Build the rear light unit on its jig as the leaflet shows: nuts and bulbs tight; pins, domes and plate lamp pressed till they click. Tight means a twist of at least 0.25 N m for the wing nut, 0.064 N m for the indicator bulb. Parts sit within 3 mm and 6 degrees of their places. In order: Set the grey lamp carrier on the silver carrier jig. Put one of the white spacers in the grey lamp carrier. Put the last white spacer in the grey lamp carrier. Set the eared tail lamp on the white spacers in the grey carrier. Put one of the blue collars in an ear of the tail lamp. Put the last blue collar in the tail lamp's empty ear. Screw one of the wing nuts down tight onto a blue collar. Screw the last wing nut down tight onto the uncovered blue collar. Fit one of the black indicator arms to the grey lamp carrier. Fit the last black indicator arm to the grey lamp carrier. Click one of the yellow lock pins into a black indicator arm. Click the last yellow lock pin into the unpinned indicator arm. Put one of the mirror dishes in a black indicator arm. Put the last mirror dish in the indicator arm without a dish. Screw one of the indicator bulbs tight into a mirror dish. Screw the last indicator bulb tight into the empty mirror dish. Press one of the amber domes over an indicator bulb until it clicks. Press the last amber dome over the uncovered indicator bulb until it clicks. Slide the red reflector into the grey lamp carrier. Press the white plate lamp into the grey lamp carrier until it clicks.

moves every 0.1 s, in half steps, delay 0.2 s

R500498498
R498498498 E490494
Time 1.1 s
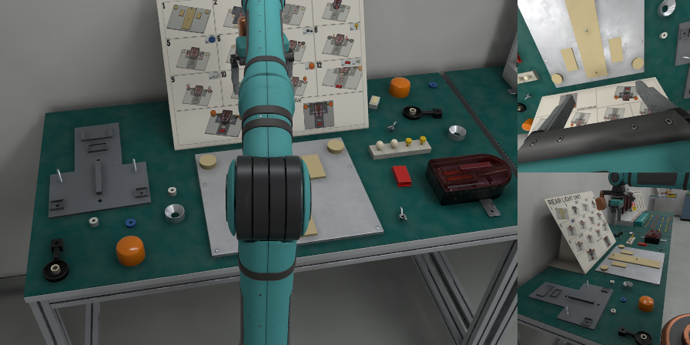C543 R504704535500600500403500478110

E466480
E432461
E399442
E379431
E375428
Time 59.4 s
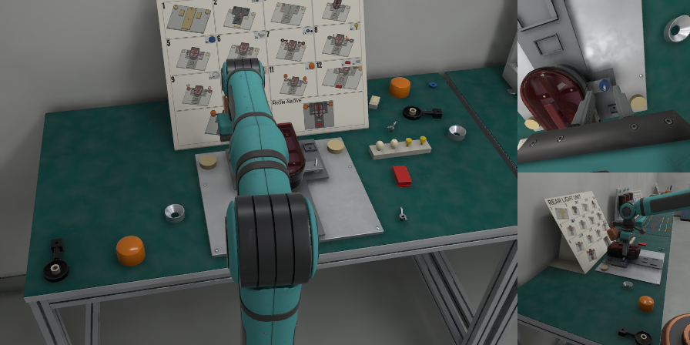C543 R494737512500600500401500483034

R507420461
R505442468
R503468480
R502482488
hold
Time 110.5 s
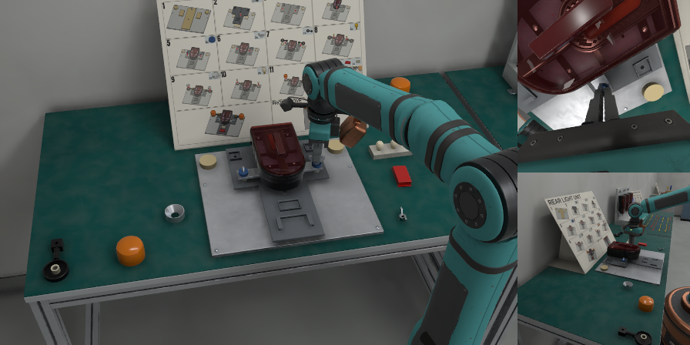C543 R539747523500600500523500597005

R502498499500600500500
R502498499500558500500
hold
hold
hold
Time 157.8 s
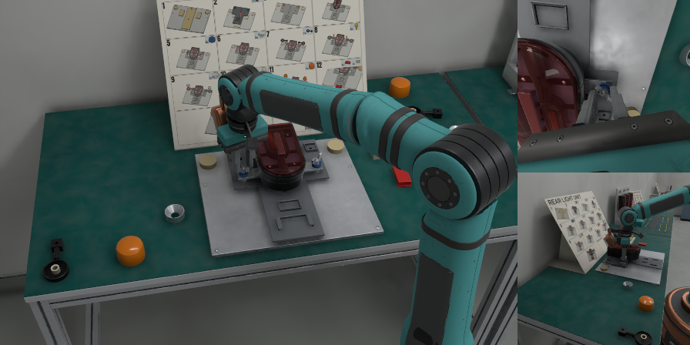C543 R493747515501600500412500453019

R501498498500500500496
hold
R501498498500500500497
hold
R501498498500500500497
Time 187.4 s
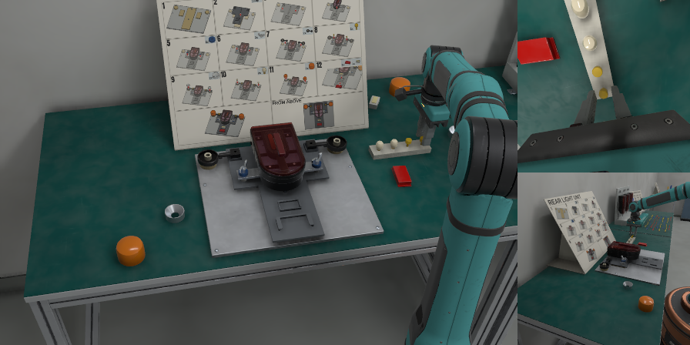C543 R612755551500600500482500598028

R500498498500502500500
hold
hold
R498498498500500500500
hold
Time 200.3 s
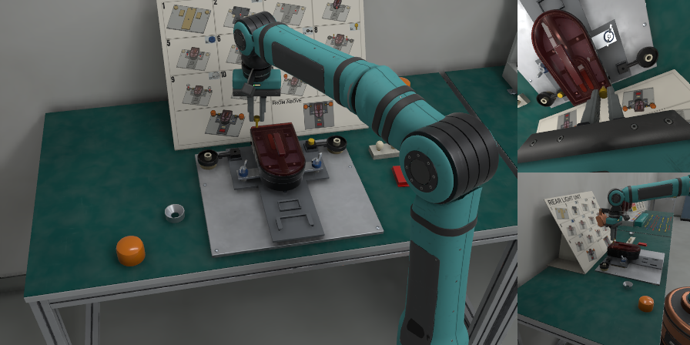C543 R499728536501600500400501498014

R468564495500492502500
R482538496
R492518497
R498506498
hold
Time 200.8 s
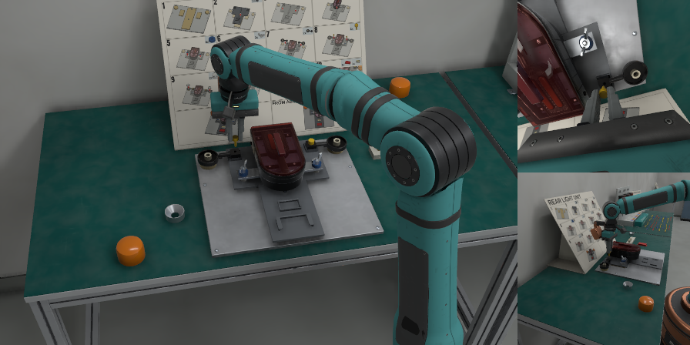C543 R488742535500600500401500488014

hold
hold
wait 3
R506496499
hold
hold
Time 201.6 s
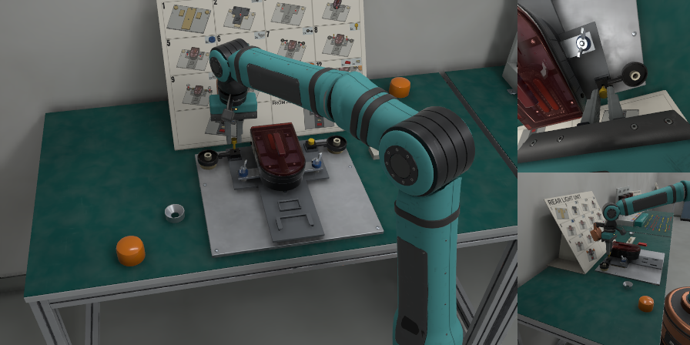C543 R487743535500600500401500488014

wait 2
R502504500
R502512500
R502520500
R502524500
R502530500
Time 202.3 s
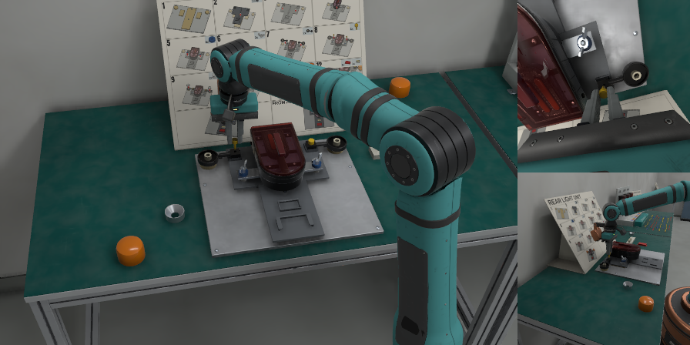C543 R488744535500600500401500488014

R502534500502500500500
R502534498
R502534498
hold
hold
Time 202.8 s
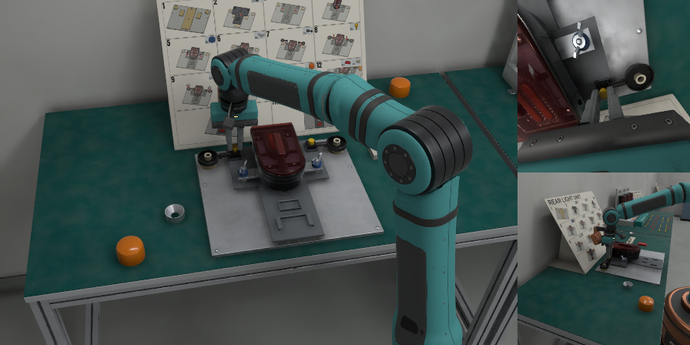C543 R488750535500600500401500488014

R502504498
R502496498
R502494498
R502492498
R502490498
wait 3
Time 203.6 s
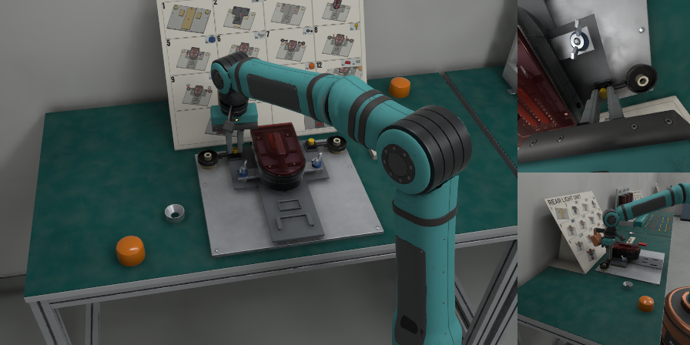C543 R488751535500600500401500488014

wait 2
R502496500
R502498500500500500514
R502500500
hold
R502500498
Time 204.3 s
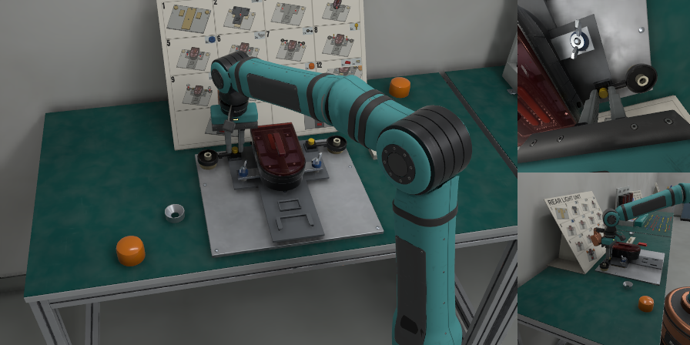C543 R488751535500600500401500488027

hold
hold
hold
R500476496500498500500
R497456490500496500500
R485436474500488500500
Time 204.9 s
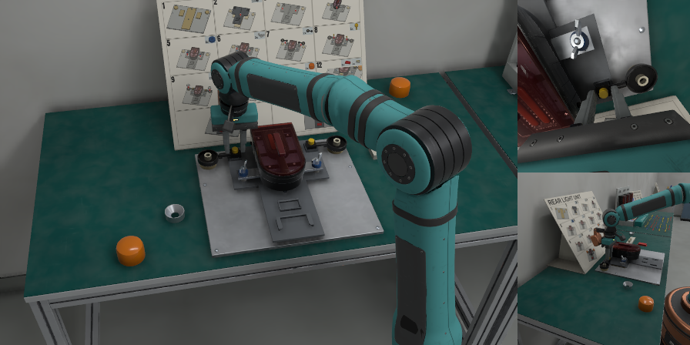C543 R488751535500600500401500488028

R472430454500478500536
R451438431500466500500
R436454412500456500500
R428476398500450500500
R423492391500448500500
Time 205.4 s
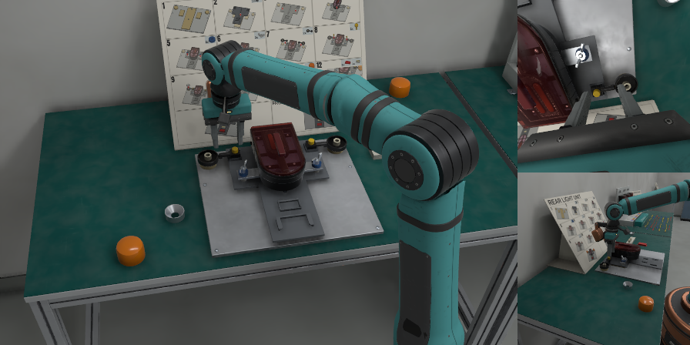C543 R482740528500600500403500476061

R422506388497448501500
R423516389497446501500
R423526390499448502500
R426536393499448502500
R435544404499454502500
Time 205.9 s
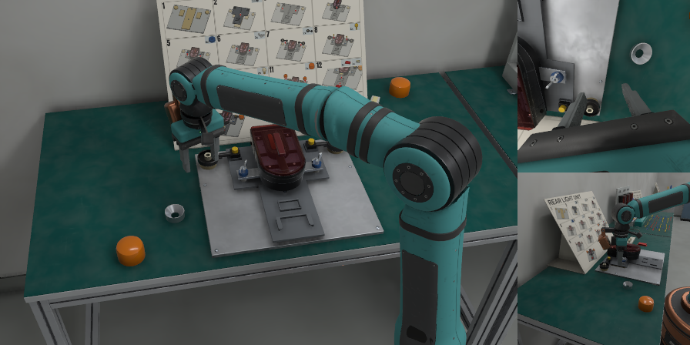C543 R467740507500600500418501443064

R444546418499460502500
R458542437499470501500
R471534456499480501500
R484522474
hold
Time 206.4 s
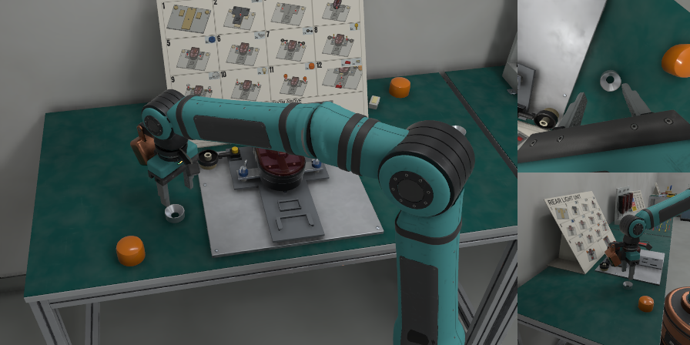C543 R455749491500600500437500422064

R498502494500498500500
hold
hold
hold
hold
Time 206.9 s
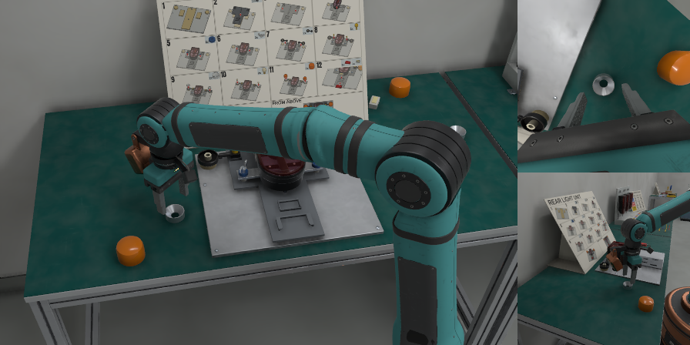C543 R453751488500600500440500420064

R503518500
R503538500
R503550500
R502546499
R502530499
hold
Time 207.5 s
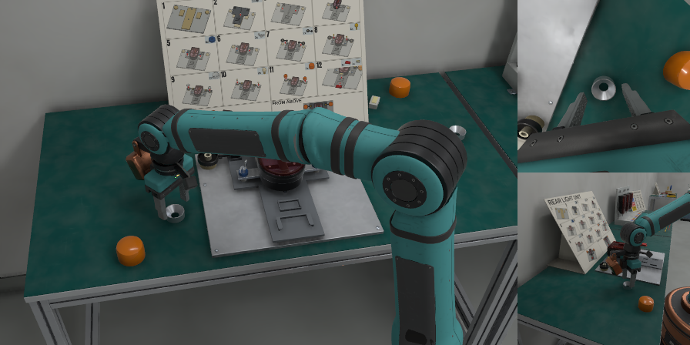C543 R453757489500600500440500420064

hold
R502498499501500502477
hold
hold
R503496498500500500500
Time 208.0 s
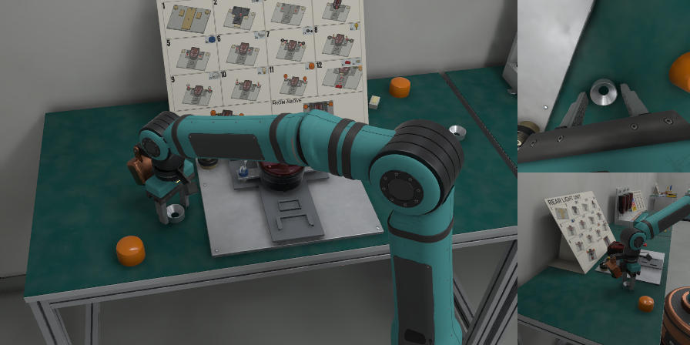C543 R453760489500600500440500420049

R502496499500500500496
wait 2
R504478502
R506456505
R513428523
R520414543
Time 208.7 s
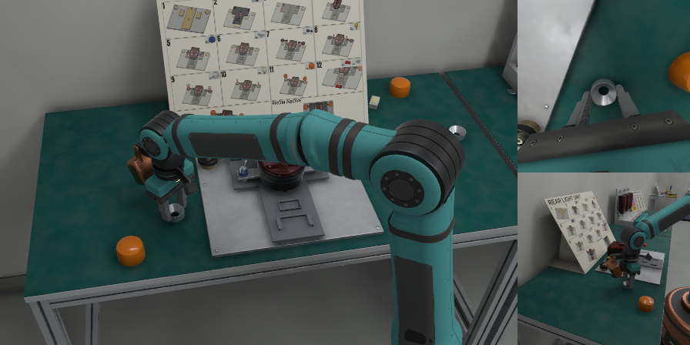C543 R453759489500600500440500420044

R532418571
R540432593
R546454611
R549472618
R552486621
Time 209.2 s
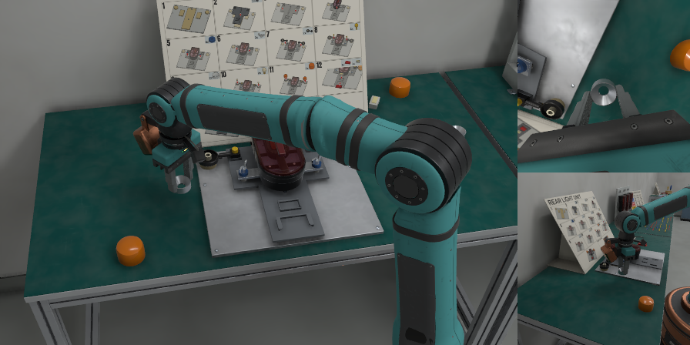C543 R458744500500600500440500420044

R551498620
R548510609
R542518596
R533522573
R523522550
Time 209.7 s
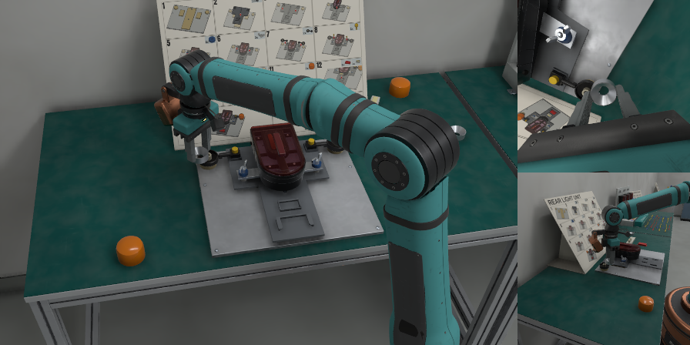C543 R467743523500600500440500420044

R513514528
R508506514
hold
hold
hold
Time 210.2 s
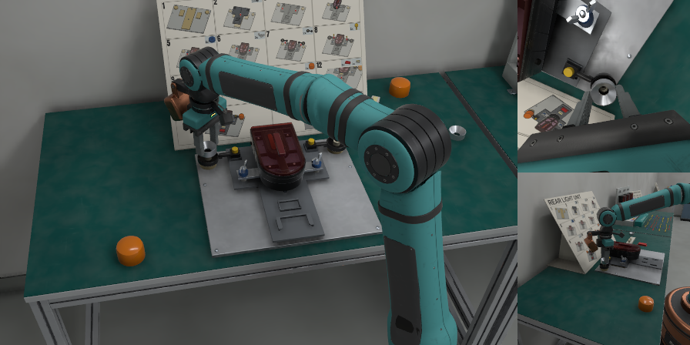C543 R471747532500600500440500420044

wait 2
R502504499
R500510497
R500516497
R502518499
R502522499
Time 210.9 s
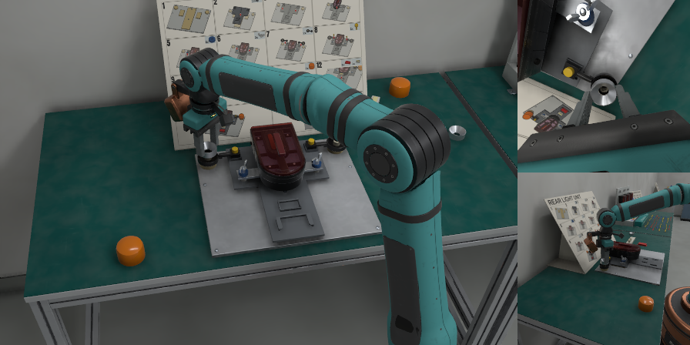C543 R471748532500600500440500420044

R502522499
R502516499
hold
hold
hold
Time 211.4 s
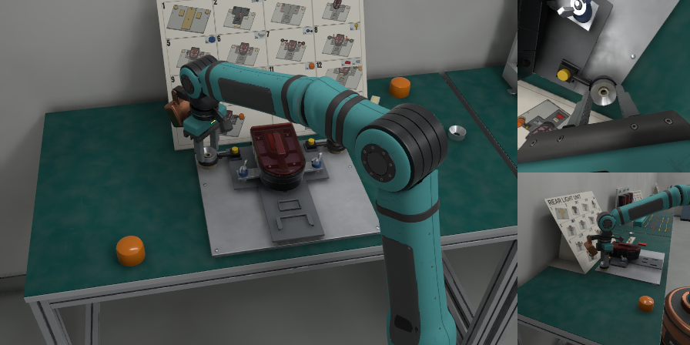C543 R470752532500600500440500420044

R502498499500500500514
hold
hold
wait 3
R506474498
R513448500500502500500
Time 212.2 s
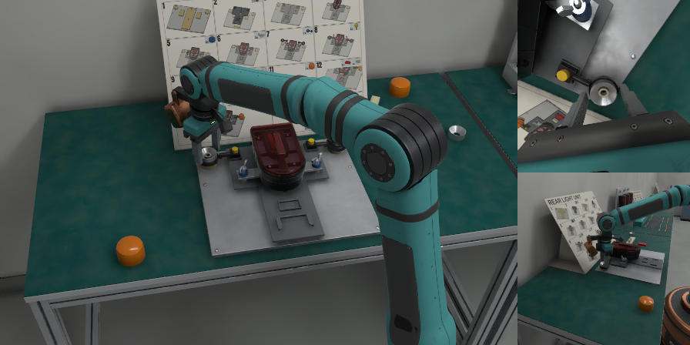C543 R470753532500600500440500420058

R535418506500508500500
R561402511500514500506
R592406517500520500500
R616418519500524500500
R633440523500528500500
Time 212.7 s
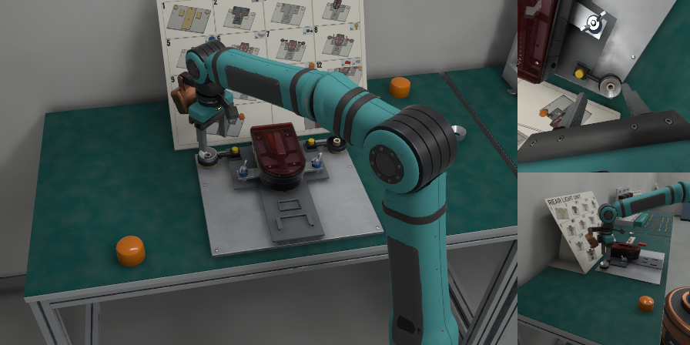C543 R476741533500600500436500423064

R642458525500530500500
R647474526500532500500
R650484527500532500500
R650494528501534498500
R650500528501532498500
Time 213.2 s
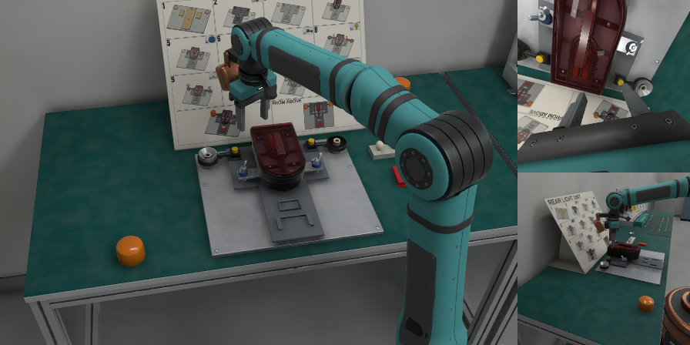C543 R502731538499600500422499437064

R650506527501532498500
R651510528501532498500
R651512527501532498500
R651514527499534497500
R651514526499534497500
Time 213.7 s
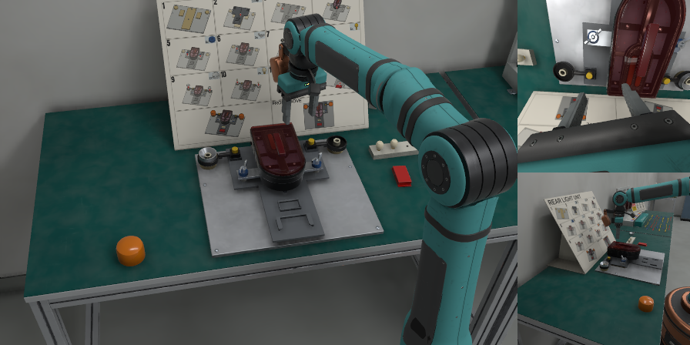C543 R531732544499600500410499456064

R651512528501534498500
R650514526501532498500
R651514527501532498500
R650514526500532498500
R649514528500532498500
